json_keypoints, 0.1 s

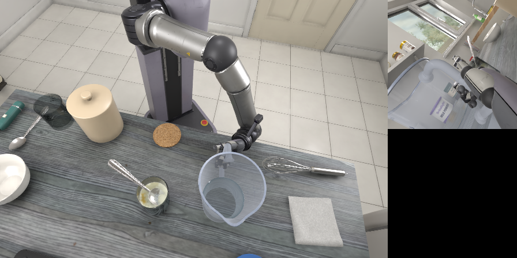R 552 -142 134, 80 -47 38, -50 -87 -2, 0, tips 51 82 67, 19 44 68, 4 42 56, -10 43 67. Camera 678 -364 684, -43 30 -85, 52 85 4
{"arm": {"points": [455.7, -85.3, 89.2, 556.6, -133.0, 134.5, 546.6, -150.3, 134.1], "thumb": [50.9, 82.3, 66.8], "index": [18.5, 43.9, 68.1], "middle": [4.3, 42.2, 56.3], "ring": [-10.1, 42.6, 67.2]}}

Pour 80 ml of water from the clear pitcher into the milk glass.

{"arm": {"points": [458.9, -86.2, 87.8, 558.5, -133.6, 136.3, 548.5, -150.9, 135.6], "thumb": [50.7, 82.3, 66.8], "index": [18.5, 42.6, 65.0], "middle": [4.3, 42.6, 52.3], "ring": [-10.1, 41.1, 63.3]}}
